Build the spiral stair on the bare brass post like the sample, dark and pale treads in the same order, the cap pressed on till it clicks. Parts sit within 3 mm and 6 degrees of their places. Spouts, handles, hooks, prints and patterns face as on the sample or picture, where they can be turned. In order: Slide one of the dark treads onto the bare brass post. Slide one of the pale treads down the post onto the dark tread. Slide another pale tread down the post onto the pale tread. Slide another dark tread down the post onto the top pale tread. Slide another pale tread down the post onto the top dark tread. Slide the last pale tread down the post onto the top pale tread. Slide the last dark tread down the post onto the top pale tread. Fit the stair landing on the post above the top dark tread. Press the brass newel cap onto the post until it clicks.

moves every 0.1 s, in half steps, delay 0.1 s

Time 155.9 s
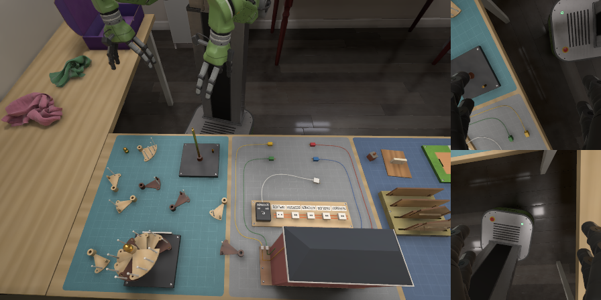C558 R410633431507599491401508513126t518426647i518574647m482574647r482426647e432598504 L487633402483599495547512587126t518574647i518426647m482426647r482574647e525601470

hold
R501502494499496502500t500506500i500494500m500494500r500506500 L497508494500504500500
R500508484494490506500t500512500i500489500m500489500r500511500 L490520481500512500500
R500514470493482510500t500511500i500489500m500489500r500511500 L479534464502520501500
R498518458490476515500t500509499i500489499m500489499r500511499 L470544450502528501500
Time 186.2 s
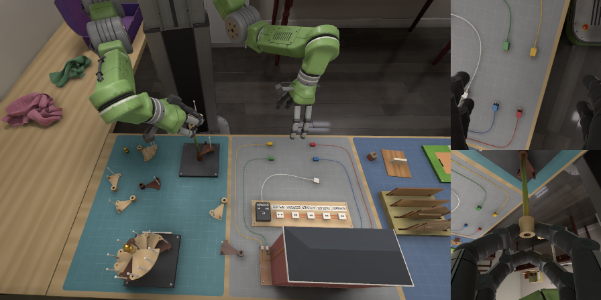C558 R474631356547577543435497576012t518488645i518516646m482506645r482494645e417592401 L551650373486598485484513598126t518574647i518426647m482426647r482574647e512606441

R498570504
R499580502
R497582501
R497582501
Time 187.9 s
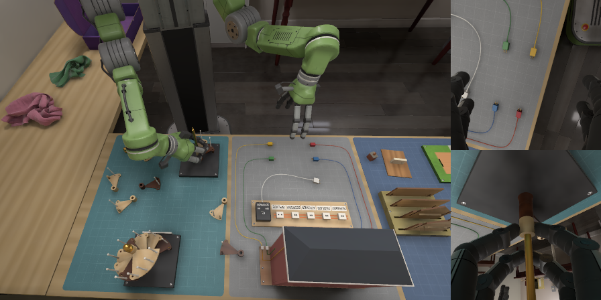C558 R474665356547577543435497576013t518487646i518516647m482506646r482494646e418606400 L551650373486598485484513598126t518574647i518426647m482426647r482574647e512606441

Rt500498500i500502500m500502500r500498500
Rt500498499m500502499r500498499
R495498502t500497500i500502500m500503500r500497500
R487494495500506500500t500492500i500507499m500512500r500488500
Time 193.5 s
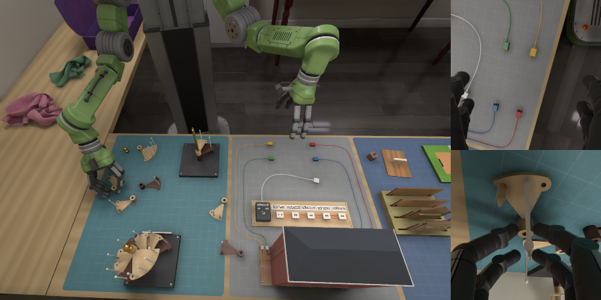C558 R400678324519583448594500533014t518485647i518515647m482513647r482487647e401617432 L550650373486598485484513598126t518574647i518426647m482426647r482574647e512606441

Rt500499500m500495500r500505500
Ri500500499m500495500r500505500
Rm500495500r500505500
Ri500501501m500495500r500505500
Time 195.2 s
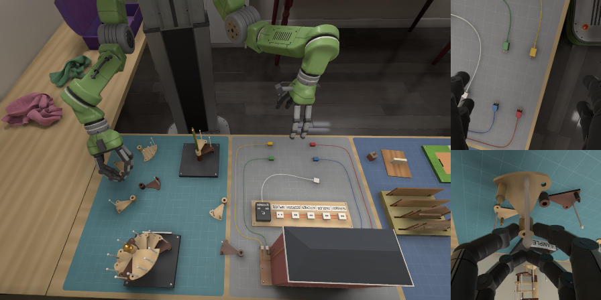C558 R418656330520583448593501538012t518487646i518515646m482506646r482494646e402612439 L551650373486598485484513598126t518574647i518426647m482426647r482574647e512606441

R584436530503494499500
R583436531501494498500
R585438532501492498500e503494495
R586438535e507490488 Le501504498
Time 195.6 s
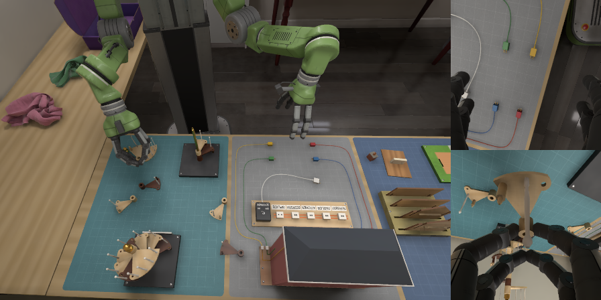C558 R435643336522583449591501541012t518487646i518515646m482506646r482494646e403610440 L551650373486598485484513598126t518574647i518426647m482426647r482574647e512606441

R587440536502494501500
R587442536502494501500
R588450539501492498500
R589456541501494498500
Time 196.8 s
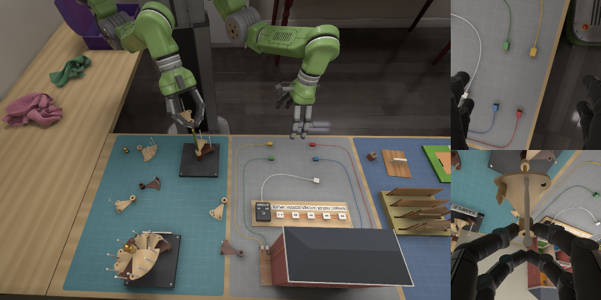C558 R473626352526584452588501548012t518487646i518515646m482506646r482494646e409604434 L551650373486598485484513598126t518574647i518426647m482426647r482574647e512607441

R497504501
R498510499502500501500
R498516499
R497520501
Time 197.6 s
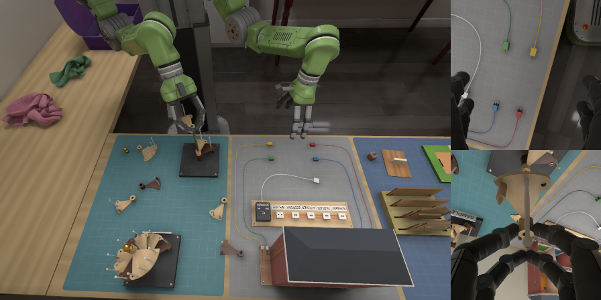C558 R473633352525585453588500548012t518487646i518515646m482506646r482494646e408607435 L551650373486598485484513598126t518574647i518426647m482426647r482574647e512607441

R497594501
R497592501
R499576502
R499558502
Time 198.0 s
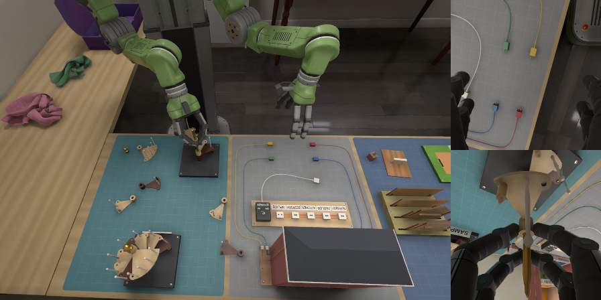C558 R473652352525585453588501548012t518487646i518515646m482506646r482494646e406612437 L551650373486598485484513598126t518574647i518426647m482426647r482574647e512607441

R499536502
R497520501
R499510502
R499508502
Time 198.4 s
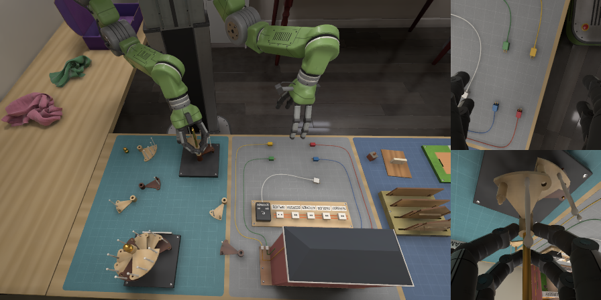C558 R473659352525585453588500548012t518487646i518515646m482506646r482494646e405613438 L551650373486598485484513598126t518574647i518426647m482426647r482574647e512607441

hold
hold
hold
R497500501t500505498i500493498m500494497r500506497
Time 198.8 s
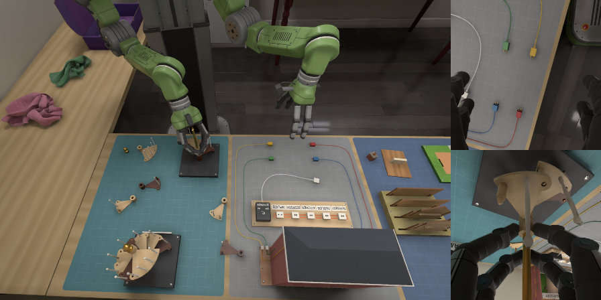C558 R473660352525585453588501548012t518487646i518515646m482506646r482494646e405613438 L551650373486598485484513598126t518574647i518426647m482426647r482574647e512607441

Rt500499500i500499500m500499500r500501500
Ri500501500m500501500r500499500
R499500502t500498500i500501500m500502500r500498500
Rt500498500i500502500m500502500r500498500
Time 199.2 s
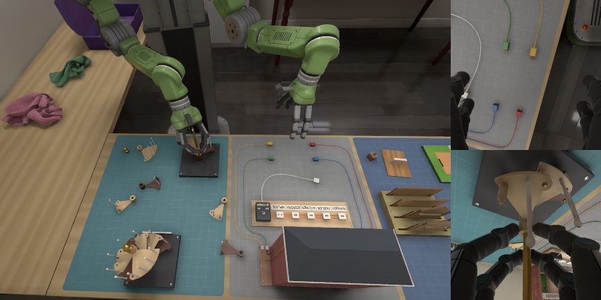C558 R473660352525585453588500548016t518485647i518517647m482507646r482493646e405613438 L551650373486598485484513598126t518574647i518426647m482426647r482574647e512607441

R499498502t500497500i500502500m500503500r500497500
R498486499500502500500t500492500i500508500m500513500r500487500
R500470496500504500500t500494500i500507500m500513500r500487500
R507446483500510500500t500497500i500504500
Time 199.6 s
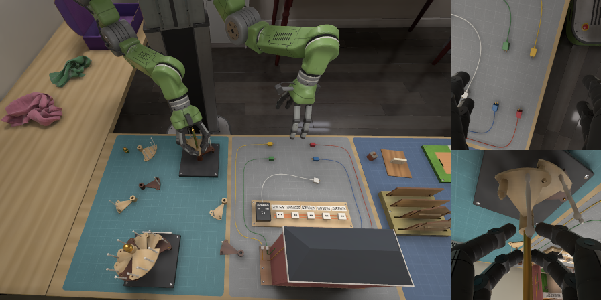C558 R473658351525585453588501547028t518478647i518522647m482517646r482483646e406612437 L551650373486598485484513598126t518574647i518426647m482426647r482574647e512607441

R514426466500514500500i500499500
R520416447502518501500i500498500
R520416434502520501500
R520416425502522501500
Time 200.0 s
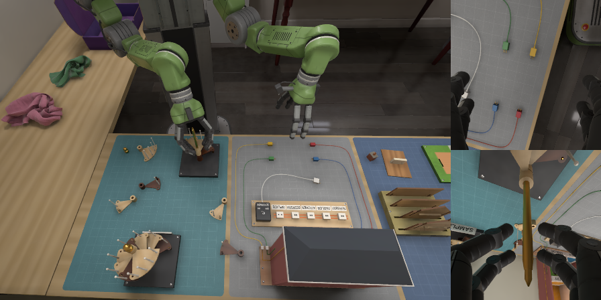C558 R476642341519585451593500536028t518478647i518522647m482521646r482479646e414607427 L551650373486598485484513598126t518574647i518426647m482426647r482574647e512607441

R515418422502522501500
R509418421502522501500
R501418423500522500500
R494416424501522498500
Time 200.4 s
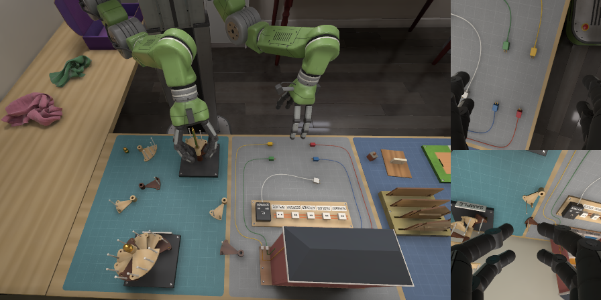C558 R478626324510586450598501521027t518478647i518522647m482521646r482479646e426597412 L551650373486598485484513598126t518574647i518426647m482426647r482574647e512607441

R489418424501522498500
R490430426500520500500
R495444434500516500500
R501460448500512500500
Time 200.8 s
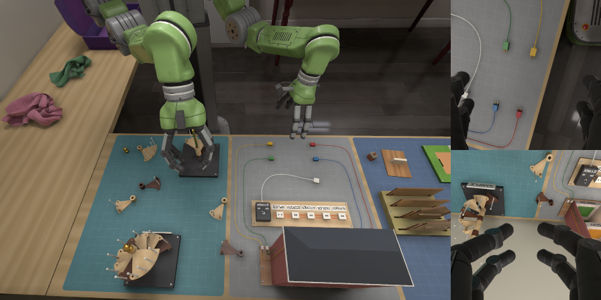C558 R477612309503587450600500507027t518478647i518522647m482521646r482478646e433585399 L551650373486598485484513598126t518574647i518426647m482426647r482574647e512607441

R502474462
R502486480
hold
hold
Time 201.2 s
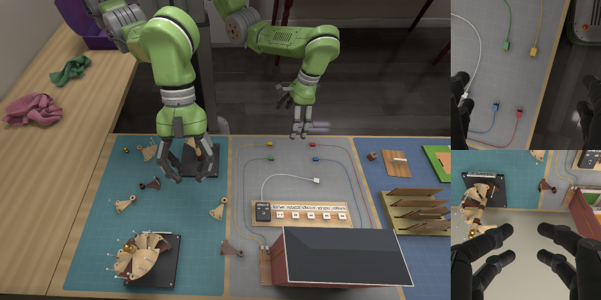C558 R478608303502587450600500505027t518478647i518522647m482521646r482478646e435581394 L551650373486598485484513598126t518574647i518426647m482426647r482574647e512607441

hold
R498500504500502500500
hold
B501502499
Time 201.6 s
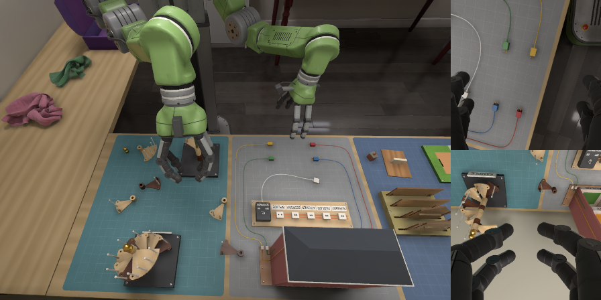C558 R478608303502587450600500504027t518478647i518522647m482521646r482478646e435581394 L551650373486598485484513598126t518574647i518426647m482426647r482574647e512607441

B502507496
B504515491
B506524486
B508533481
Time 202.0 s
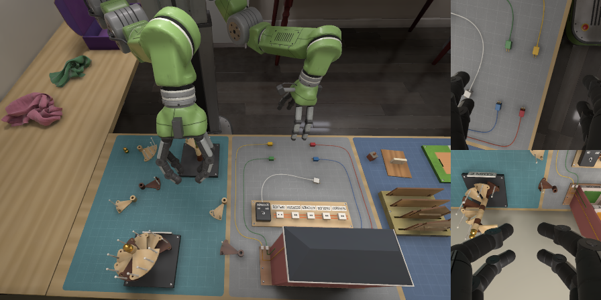C558 R478608302501587450600500501027t518478647i518522647m482521646r482478646e439581394 L553650370486598485487513598126t518574647i518426647m482426647r482574647e517607439

B510540477
B511546474
B513551470
B515556467
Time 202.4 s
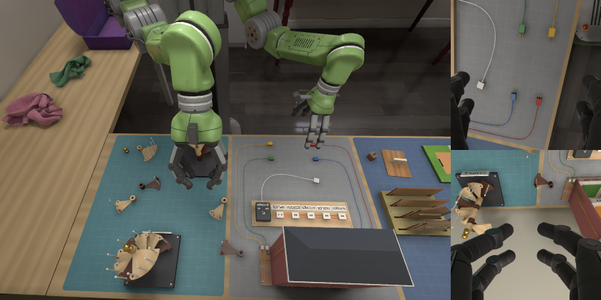C558 R486608298497587450600500494027t518478647i518522647m482521646r482478646e452581393 L565650361485598486494513599126t518574647i518426647m482426647r482574647e533607432

B516559465
B516562464
B517563464
B517563463
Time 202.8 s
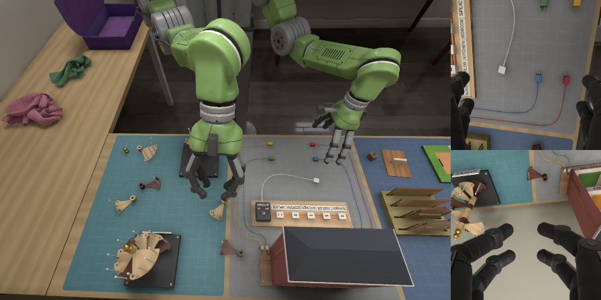C558 R494608292492587451599500484027t518478647i518522647m482521646r482478646e470581390 L579650346484598488504513599126t518574647i518426647m482426647r482574647e555607420

B517562464
B516559465
B515556467
B513551470
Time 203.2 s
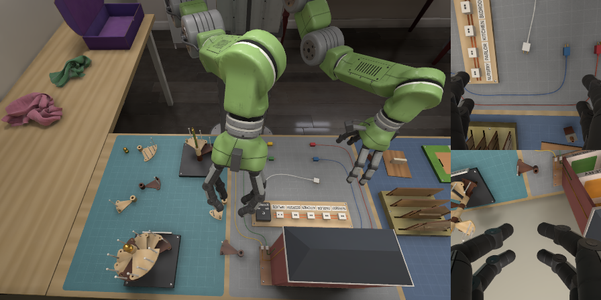C558 R502608285487587452597500474027t518478647i518522647m482521646r482478646e487581384 L592651330482598490514513598126t518574647i518426647m482426647r482574647e575607406

B512546473
B510540477
B508533481
B506526485
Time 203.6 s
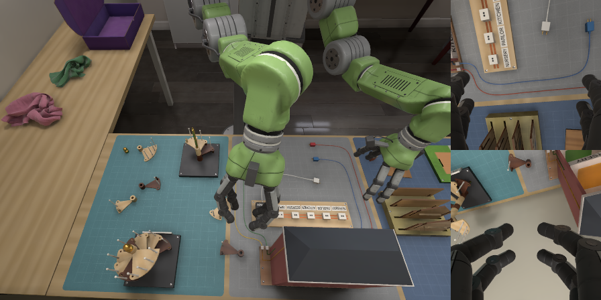C558 R507609280483587453595500468027t518478647i518522647m482521646r482478646e499581380 L600651318482598491521513597126t518574647i518426647m482426647r482574647e588607396

B504517490
B502508495
hold
hold
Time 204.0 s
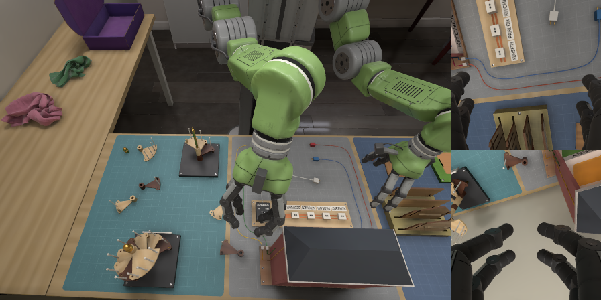C558 R508608278483587453594500466027t518478647i518522647m482521646r482478646e502581379 L601650315481598491523513597126t518574647i518426647m482426647r482574647e591607393

hold
hold
hold
R499524497 L502500501
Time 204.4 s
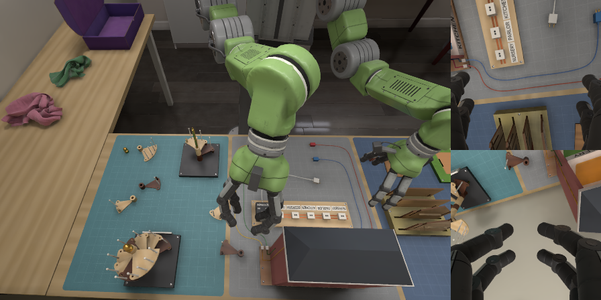C558 R507608278483587453594500466027t518478647i518522647m482521646r482478646e502581379 L601650315482598491523513597126t518574647i518426647m482426647r482574647e591607393

R490552497
R481582501
R477596505
R478604506
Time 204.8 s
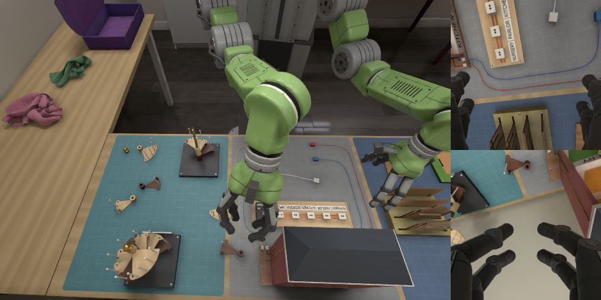C558 R505623278483587453594500466027t518478647i518522647m482521646r482478646e500588381 L601650315482598491523513597126t518574647i518426647m482426647r482574647e591607393

R483606507
R491608504
R496608503
R502606496
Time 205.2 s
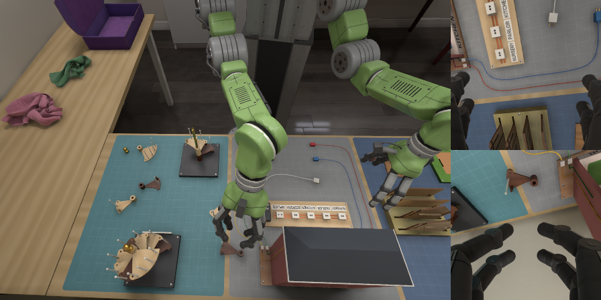C558 R502646278483587453594500466027t518478647i518522647m482521646r482478646e499596383 L601650315482598491523513597126t518574647i518426647m482426647r482574647e591607393

R505606491
R509604484
R510600481
R509584480
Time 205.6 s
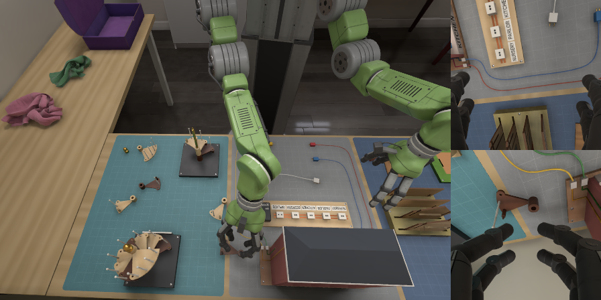C558 R504668275482587454594501465027t518478647i518522647m482521646r482478646e500598379 L601650315482598491523513597126t518574647i518426647m482426647r482574647e591607393

R505562482
R500536487
R499520493
hold
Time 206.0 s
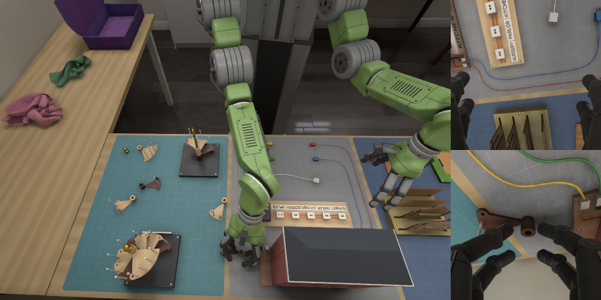C558 R504678272482587453594501466027t518478647i518522647m482521646r482478646e502595372 L601650315482598491523513597126t518574647i518426647m482426647r482574647e591607393

R499500502
hold
hold
R500498500t500499500
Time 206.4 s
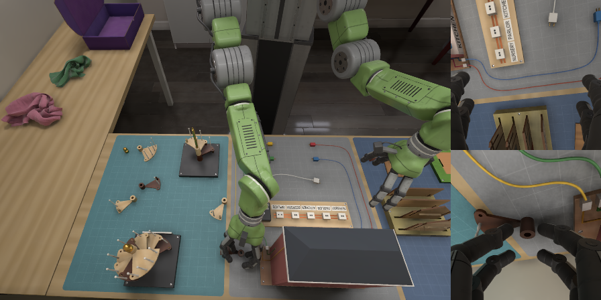C558 R504678271483587453594500466027t518478647i518522647m482521646r482478646e502595372 L601650315482598491523513597126t518574647i518426647m482426647r482574647e591607393

R501498498
R501498498
hold
hold
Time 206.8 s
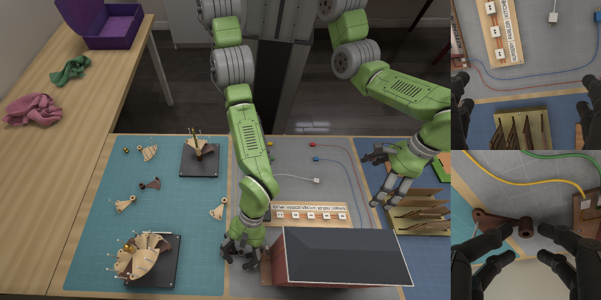C558 R505678271483587453594500466028t518478647i518522647m482521646r482478646e502594370 L601650315482598491523513597126t518574647i518426647m482426647r482574647e591607393

hold
hold
hold
R498498504
Rt500501500
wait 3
Rt500505500i500495500m500496500r500504500
hold
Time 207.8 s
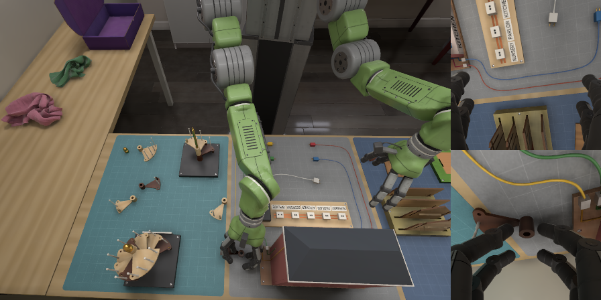C558 R505678271483587453594500466026t518479647i518521647m482521646r482479646e502594371 L601650315482598491523513597126t518574647i518426647m482426647r482574647e591607393

Rt500505500i500495500m500496500r500504500
Rt500505500i500495500m500496500r500504500
Rt500505500i500499500m500496500r500504500
Rt500505500m500496500r500504500
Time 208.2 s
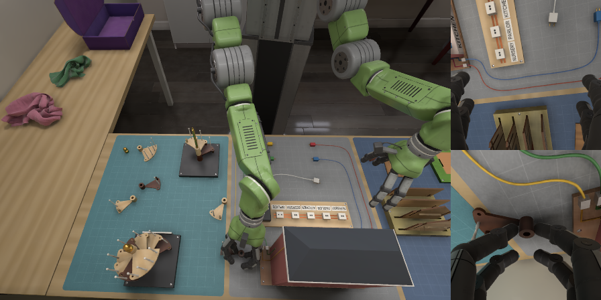C558 R505678271483587453594500466015t518486647i518517647m482516646r482484646e502594371 L601650315482598491523513597126t518574647i518426647m482426647r482574647e591607393

Rt500499500m500496500r500504500
Rm500496500r500504500
Rm500496500r500504500
Rm500496500r500504500
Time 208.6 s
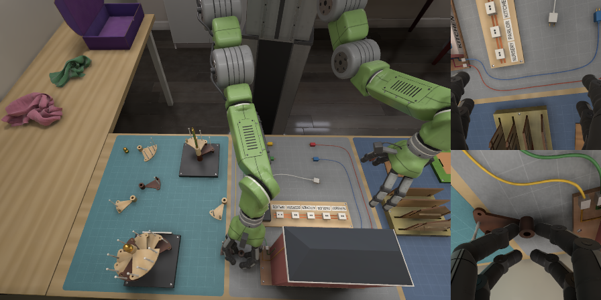C558 R505678271483587453594500466016t518485647i518518647m482511646r482488646e502594371 L601650315482598491523513597126t518574647i518426647m482426647r482574647e591607393

Rm500496500r500505500
Rm500496500
Rm500496500r500505500
Rt500501500i500497499m500499500r500501500
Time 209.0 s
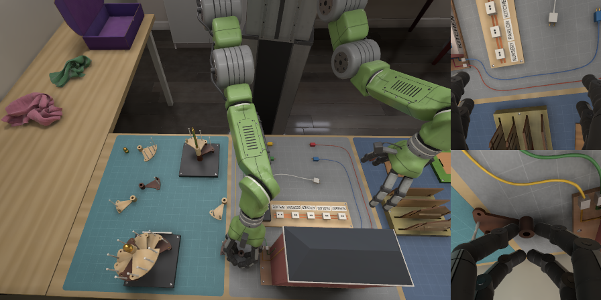C558 R505678271483587453594500466016t518485647i518517647m482507647r482493647e502594371 L601650315482598491523513597126t518574647i518426647m482426647r482574647e591607393

Rt500505498i500492497m500494497r500506497
hold
Ri500493498
Rt500504499
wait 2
